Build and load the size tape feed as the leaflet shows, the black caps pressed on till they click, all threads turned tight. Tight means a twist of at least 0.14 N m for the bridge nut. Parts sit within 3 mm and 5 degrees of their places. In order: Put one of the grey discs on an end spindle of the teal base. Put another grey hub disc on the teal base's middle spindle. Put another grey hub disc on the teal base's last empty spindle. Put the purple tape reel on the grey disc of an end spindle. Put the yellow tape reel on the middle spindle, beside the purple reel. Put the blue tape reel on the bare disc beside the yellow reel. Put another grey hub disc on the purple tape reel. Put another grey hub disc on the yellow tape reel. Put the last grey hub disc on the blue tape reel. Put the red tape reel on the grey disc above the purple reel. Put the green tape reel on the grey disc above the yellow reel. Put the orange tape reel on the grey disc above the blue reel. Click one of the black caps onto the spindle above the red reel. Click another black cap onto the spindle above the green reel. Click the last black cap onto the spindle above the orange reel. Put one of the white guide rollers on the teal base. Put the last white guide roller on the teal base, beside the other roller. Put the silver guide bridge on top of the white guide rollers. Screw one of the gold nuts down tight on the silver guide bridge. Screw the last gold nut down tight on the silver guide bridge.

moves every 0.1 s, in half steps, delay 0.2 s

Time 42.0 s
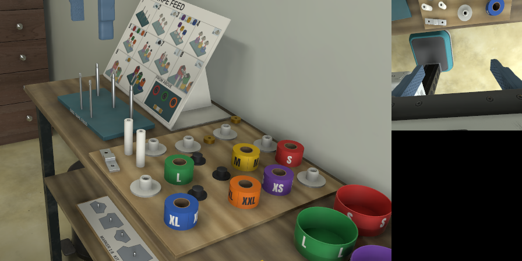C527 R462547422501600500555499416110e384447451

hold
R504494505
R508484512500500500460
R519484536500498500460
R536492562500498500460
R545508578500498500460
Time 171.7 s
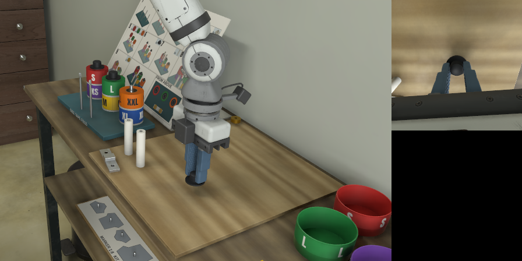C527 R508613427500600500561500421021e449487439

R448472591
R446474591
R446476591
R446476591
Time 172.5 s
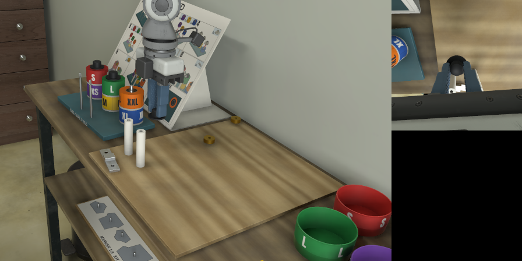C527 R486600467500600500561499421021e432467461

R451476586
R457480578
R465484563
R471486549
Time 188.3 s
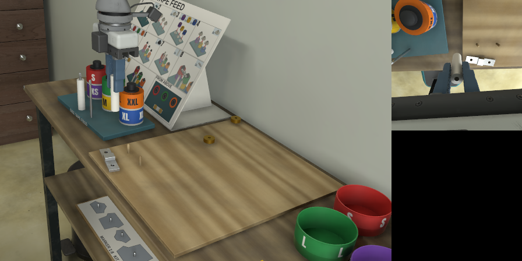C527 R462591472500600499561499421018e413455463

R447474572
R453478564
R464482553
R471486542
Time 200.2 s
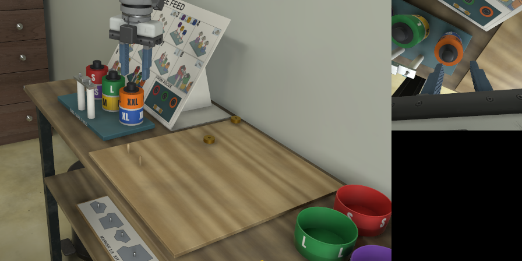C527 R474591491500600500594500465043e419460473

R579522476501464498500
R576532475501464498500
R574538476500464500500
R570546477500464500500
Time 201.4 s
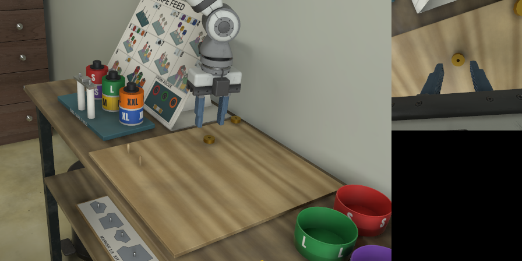C527 R517612477499600500592500539043e451489468

hold
hold
R501512502
R501528502
R500536500
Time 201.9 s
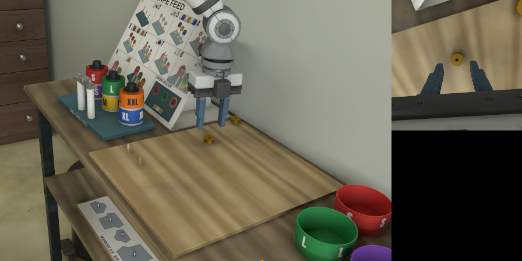C527 R517613477500600500592500539043e452489468

R500536500500500500475
R500524500
R500510500
R500502500
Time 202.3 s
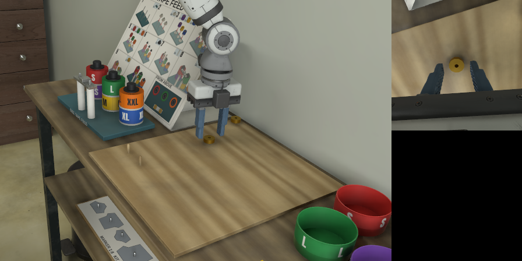C527 R517620477500600500592500539042e455493468

hold
hold
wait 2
R500482500500496500500
R498462501500492500500
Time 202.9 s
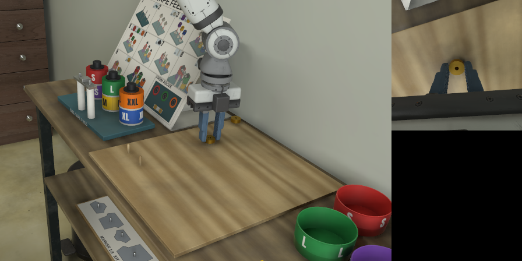C527 R517621477500600500592500539025e455494468

R494436502500480500500
R489418503500468500500
R472414511500462500500
R451424517500462500500
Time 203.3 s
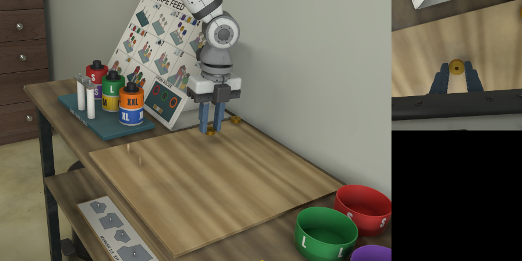C527 R517613477500600500589500547025e452489468

R434444524500462500500
R421462530500462500500
R416476532501462502500
R412484533501460502500
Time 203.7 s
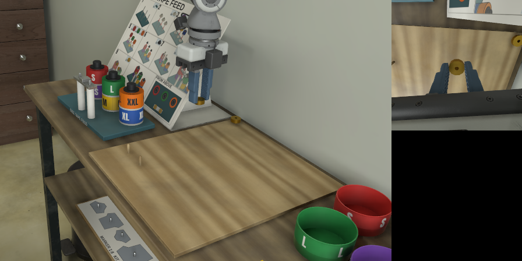C527 R509598480501600500574499567025e440475469

R412488533500460500500
R412488533500462500500
R412488533501462502500
R411488531501462502500
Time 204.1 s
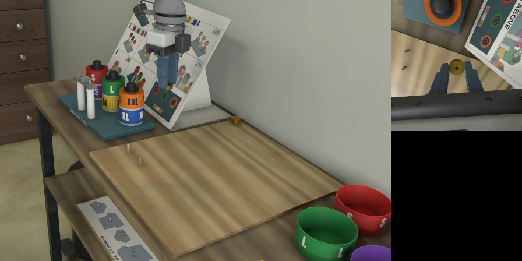C527 R491594487501600500551500586025e428466472

R412490533501462502500
R412490533500462500500
R414490532500462500500
R411494531501462502500
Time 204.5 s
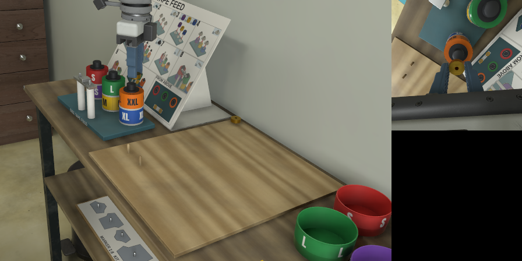C527 R469591496500600500520500598025e416459475

R414500532501462502500
R417504531501464502500
R430506525501470502500
R443508519500476500500
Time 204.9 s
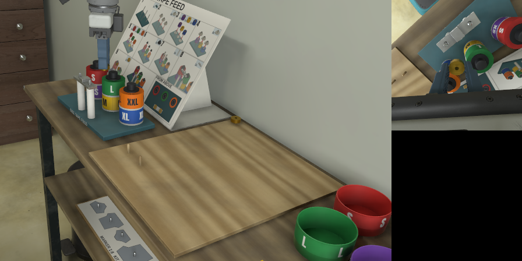C527 R450590503501600500491500600025e405454477

R462508513500482500500
R478506509501490502500
R491504505
hold
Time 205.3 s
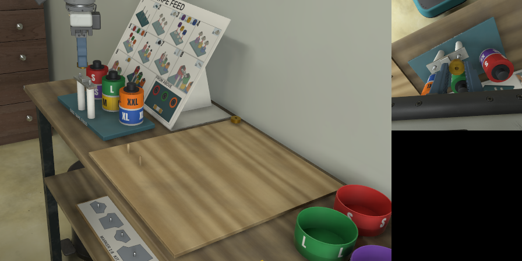C527 R437592508501600500472501596025e400453480

hold
R500498500
hold
hold
R499508498
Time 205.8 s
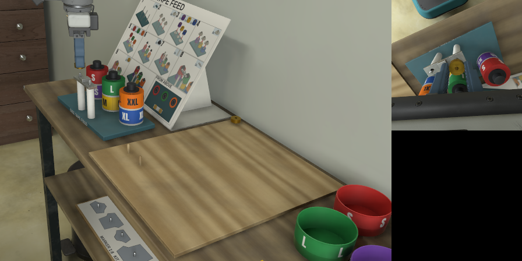C527 R436593508500600500471500596025e400453480

R499514498
R500518500
R500518500
R500516500
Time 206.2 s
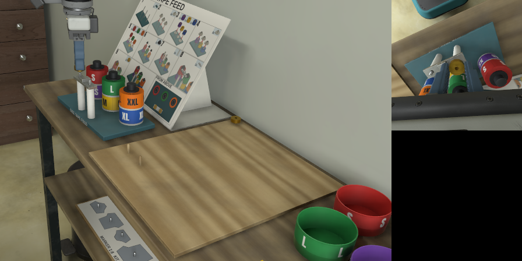C527 R436594508500600500471500596025e401454481

R500514500
hold
hold
R500504500500544500500
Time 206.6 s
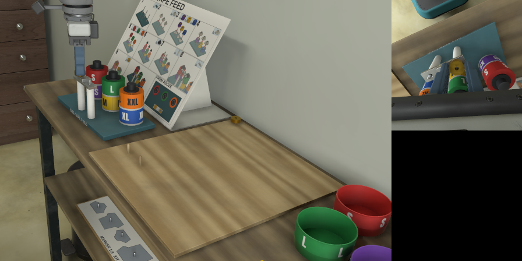C527 R436597508500600500471500596026e404455483

R500504500499590498504
R500502500499606498500
R500502500500608500500
R500502500500610500500
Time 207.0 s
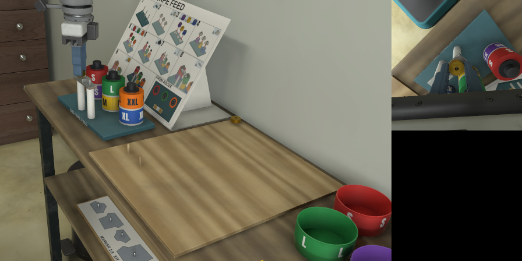C527 R436598508500600500503500600025e404455483

R500502500498610501500
R500502500498610501500
R500502500500610500500
R500502500499608498500
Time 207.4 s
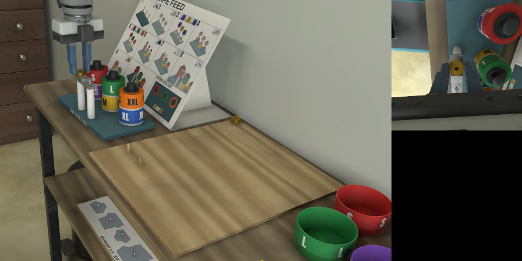C527 R436598508500600500581500559025e404455483

R500502500498608501500
R500502500498610501500
R500502500500610500500
R500502500499610498500
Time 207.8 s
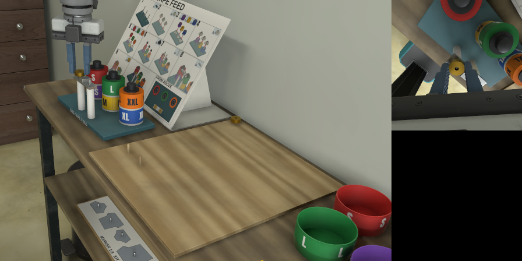C527 R436598508500600500598500482025e404456484

R500502500498610499500
R500502500500610500500
R500502500500610500500
R500502500500608500500
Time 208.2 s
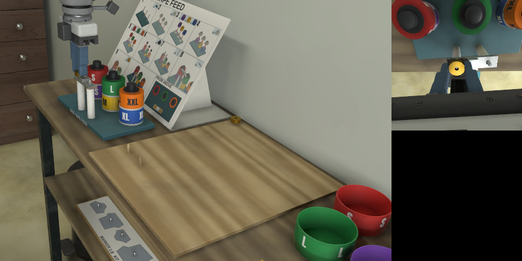C527 R436598508500600500562500422025e404456484

R500502500500608500500
R500502500498610501500
R500502500498610501500
R500502500499610498500
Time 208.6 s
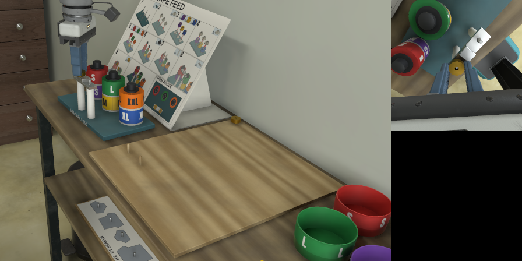C527 R436598508500600500476500403025e404456483

R500502500499610498500
R500500500500608500500
R500500500500608500500
R500500500498608501500
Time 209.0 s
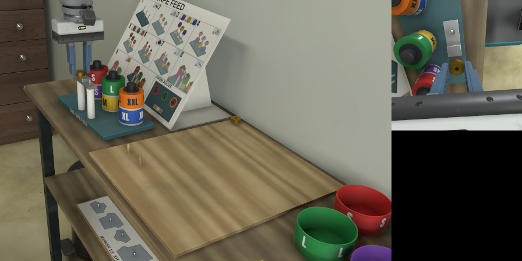C527 R436598508500600500413500451025e404456484

R500500500498608501500
R500500500499608498500
R500500500499602498500
R500500500500564500500
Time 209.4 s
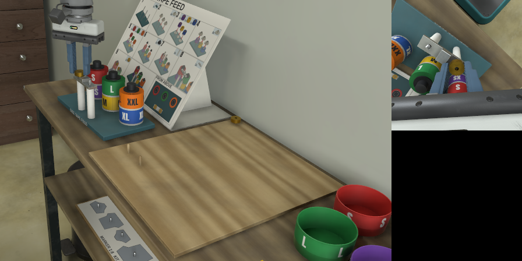C527 R436598508500600500405500530025e404456484

hold
hold
R500500500500484500510
R500500500500464500507
